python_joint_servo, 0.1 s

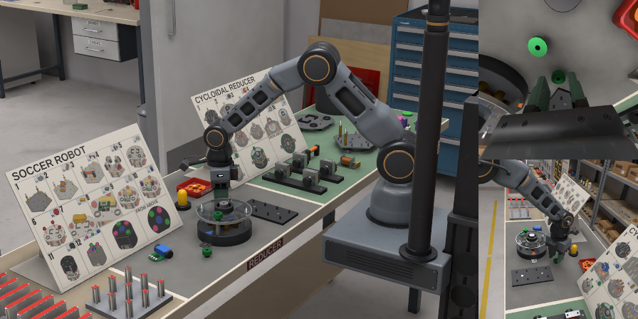R joints -18 36 98 0 47 -16, 516 146 40, -1 -1 -100, 56 -83 0, 33. Torso joints 490. Base. Camera -544 1677 899, 51 -78 -37, -84 -54 -2
arm.servo_j([-0.311, 0.631, 1.706, -0.003, 0.816, -0.287])
arm.gripper.move(0.033)
torso.move(0.490)
base.move(0.000, 0.000, 0.000)

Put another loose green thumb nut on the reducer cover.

arm.servo_j([-0.311, 0.650, 1.705, -0.003, 0.797, -0.287])
